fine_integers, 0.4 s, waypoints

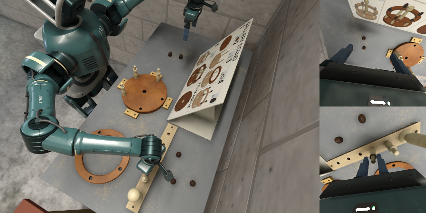R 561 -306 111, 0 -1 -100, -16 -99 1, 25. L 449 329 250, -1 0 -100, 0 -100 0, 110. Base. Camera 637 -426 820, -20 45 -87, 90 44 2
56109,-30576,11064,31233,-2560,-50,2508,44862,32926,25035,-31402,-13,109,11000,0,0,0

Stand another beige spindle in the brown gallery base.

56114,-30626,11072,31235,-2554,-54,8,44849,32922,25035,-31403,-15,112,11000,0,-1,0
